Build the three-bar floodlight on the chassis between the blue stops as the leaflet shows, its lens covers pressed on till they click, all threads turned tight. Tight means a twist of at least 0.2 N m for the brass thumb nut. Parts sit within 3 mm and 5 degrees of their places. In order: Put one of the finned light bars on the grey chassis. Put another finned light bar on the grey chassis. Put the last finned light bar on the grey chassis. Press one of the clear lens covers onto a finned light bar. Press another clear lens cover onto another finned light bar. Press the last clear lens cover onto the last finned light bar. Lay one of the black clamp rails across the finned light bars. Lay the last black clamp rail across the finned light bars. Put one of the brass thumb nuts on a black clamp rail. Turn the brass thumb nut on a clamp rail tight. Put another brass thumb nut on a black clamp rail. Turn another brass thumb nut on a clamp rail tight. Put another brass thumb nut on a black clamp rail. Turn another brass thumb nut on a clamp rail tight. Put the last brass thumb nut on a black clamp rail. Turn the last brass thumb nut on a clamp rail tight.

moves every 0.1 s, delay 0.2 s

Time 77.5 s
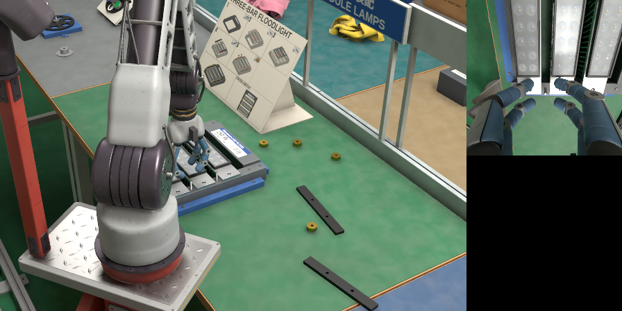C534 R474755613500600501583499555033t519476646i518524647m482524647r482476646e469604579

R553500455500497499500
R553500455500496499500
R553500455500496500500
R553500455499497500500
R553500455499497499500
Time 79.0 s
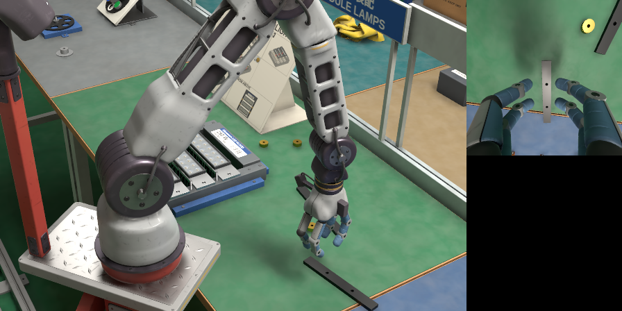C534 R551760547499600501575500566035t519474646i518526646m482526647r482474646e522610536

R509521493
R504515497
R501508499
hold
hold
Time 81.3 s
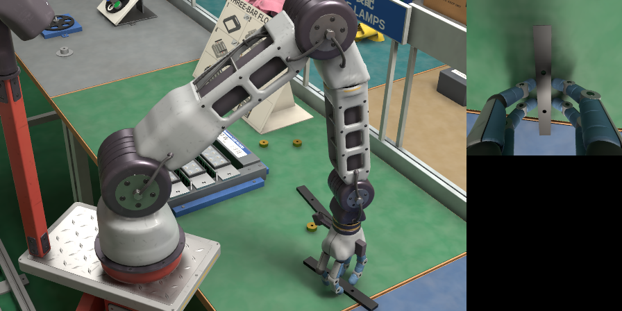C534 R557777541500600500575500566021t519481647i518518646m482518646r482481647e535624536

Ri500484494m500484494
Rm500485495
Ri500485495
R500502500501500500500
hold
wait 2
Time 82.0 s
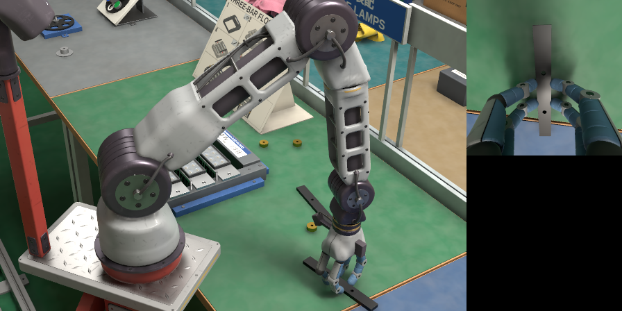C534 R557778541499600500575500566019t519482646i518517646m482517645r482482646e535624535

R500494501
R499485502
R495473505500498500500
R490465510500496500500
R482462518500490500500
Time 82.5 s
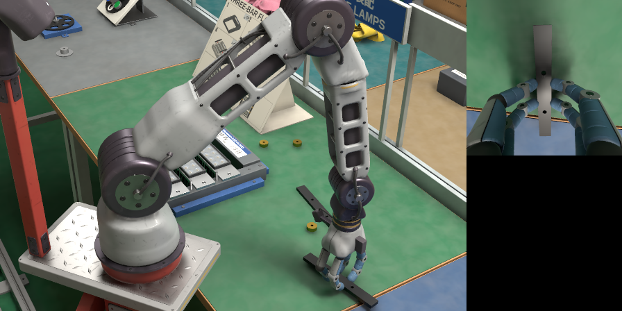C534 R557772542500600500575500567019t519483646i518517646m482517646r482482646e531619535

R475465525500484500500
R466472534500478500500
R460478539500474500500
R456486543500470501500
R455491544500468501500
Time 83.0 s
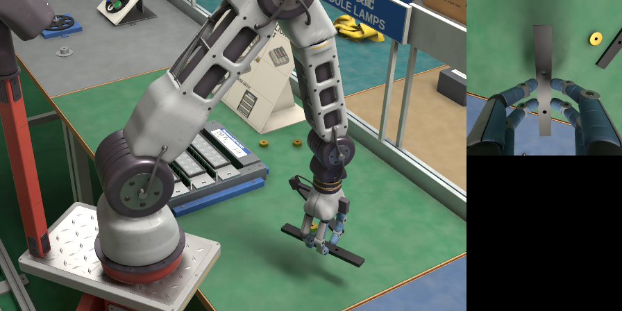C534 R543757556500600500552500585019t519483646i518517646m482517646r482482646e513606543

R455496545500467501500
R455498545501467500500
R455500544501467500500
R454500545501468501500
R453500546500469501500
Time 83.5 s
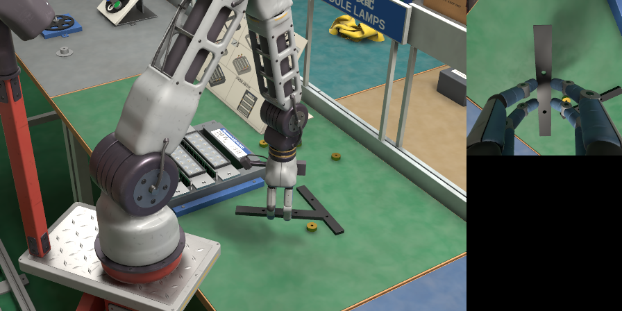C534 R520754578500600500498500600019t519483646i518517646m482517646r482482646e498602558

R453500547500470501500
R454500546501473500500
R456501545501478501500
R459502541501487501500
R464503536
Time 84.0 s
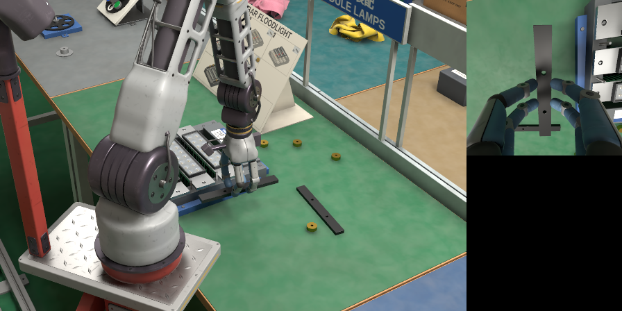C534 R497754600500600500452500588019t519483646i518518646m482517646r482483646e482603572

R471503529t500510497i500484494m500484494r500515495
R477504524
R484505516
R490505510500500500500
hold
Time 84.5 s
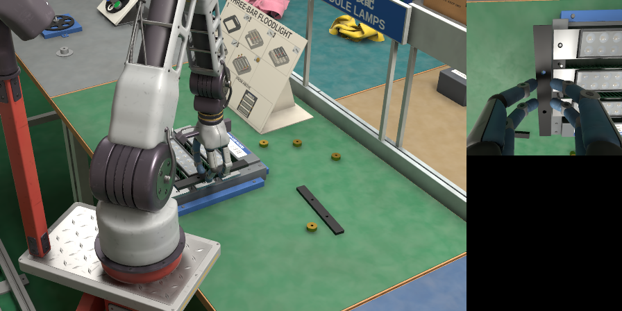C534 R483756614500600500448500586019t519482646i518517646m482517646r482482646e473606580

hold
hold
R500500500
hold
hold
hold
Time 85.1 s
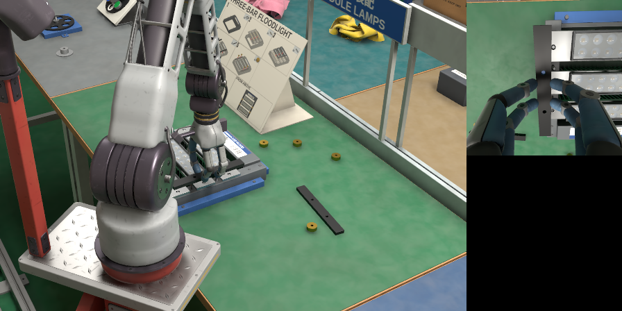C534 R482757615500600500448500586019t519482646i518517646m482517646r482482646e473607582

R499500501
R498501503
R497501504
R497502505
R497501505
R497502505
R497502504
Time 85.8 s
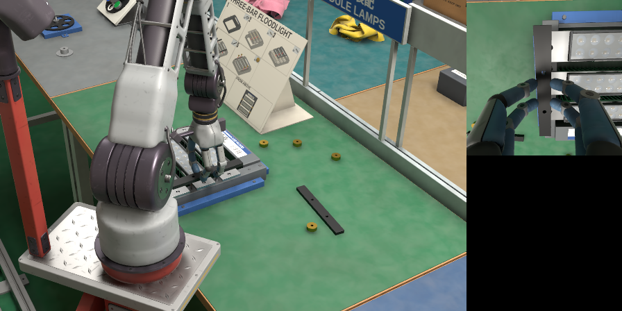C534 R481758617500600500448500585019t519482646i518517646m482517646r482482646e472608583

R497503504
R497503503
R498504503
R499504502
R500505501
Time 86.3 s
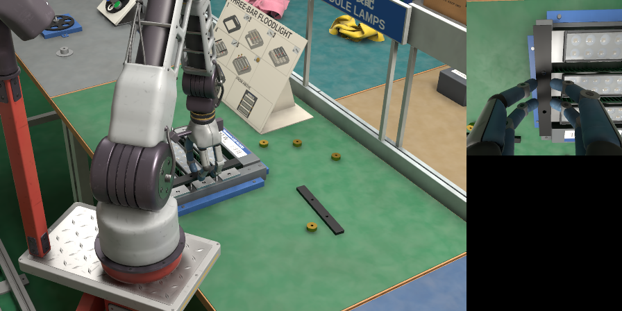C534 R479759619500600500448500586019t519482646i518517646m482517646r482482646e471609585

R500505500
R500506500
R500505500
R500506500
R500506500
